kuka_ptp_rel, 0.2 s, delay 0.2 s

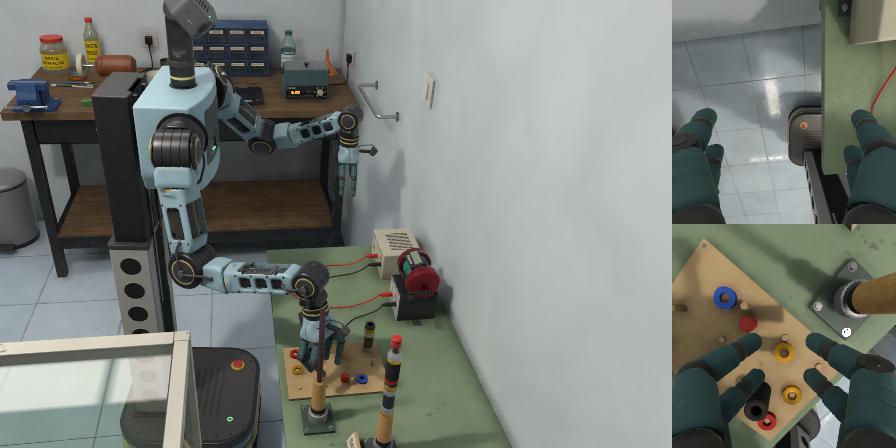R joints 1 9 24 101 4 -93 109, 415 -443 815, 17 -15 -97, -67 -74 0, 37, tips 19 -26 131, 19 26 131, -19 26 131, -19 -26 131. L joints 30 24 -18 94 33 -115 110, 497 254 930, 0 0 -100, 0 -100 0, 112, tips 19 66 131, 19 -66 131, -19 -66 131, -19 66 131. Torso joints 760. Base. Camera 357 -1455 1810, 6 85 -52, 100 -4 5

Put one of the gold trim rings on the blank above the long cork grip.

R: PTP_REL {A1 0.09, A2 0.06, A3 0.02, A4 -0.42, A5 0.02, A6 0.29, A7 -0.05}
R: GRIP(35.3)
R: SET_thumb({thumb_x 0.0, thumb_y 2.5, thumb_z 0.0})
R: SET_index({index_x 0.0, index_y -2.5, index_z 0.0})
R: SET_middle({middle_x 0.0, middle_y -1.6, middle_z 0.0})
R: SET_ring({ring_x 0.0, ring_y 2.2, ring_z 0.0})
L: PTP_REL {A1 0.05, A2 -0.03, A3 -0.03, A4 -0.08, A5 -0.02, A6 0.01, A7 -0.01}
